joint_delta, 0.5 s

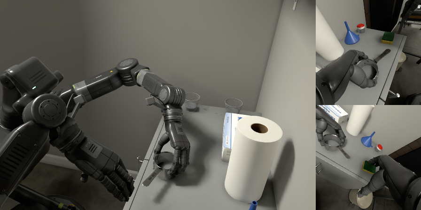R joints 143 40 -73 112 -92 103 -109, 515 -130 946, 0 0 -100, 100 0 0, 96, tips 15 -12 123, 21 106 124, 4 106 125, -13 107 122, -28 104 102. L joints -46 140 81 87 128 -54 10, 612 63 842, -31 -39 -87, -77 64 -1, 66, tips 16 -7 124, 22 -86 125, 4 -90 125, -13 -88 122, -27 -83 109. Torso joints 49. Camera 735 -488 1427, -21 81 -54, 97 25 0

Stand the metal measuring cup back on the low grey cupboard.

L498498500499501499496485t500476498i499512500m501510499r501503500l500499500
